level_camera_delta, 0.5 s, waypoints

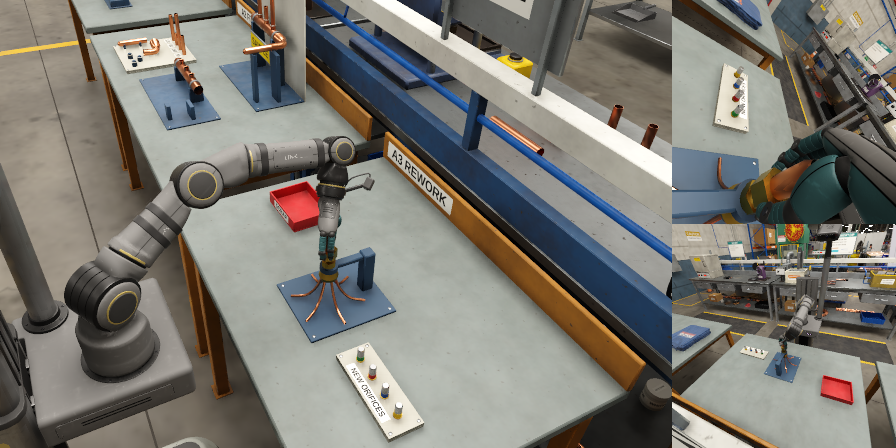R 11 860 977, 0 100 0, -22 0 -97, 30, tips 13 17 105, 20 58 106, 6 61 105. Base. Camera 1024, 2 63 78, 100 -3 0

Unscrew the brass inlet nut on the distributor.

R501500500500403500483t501516496i499492498m500491498 B500500500
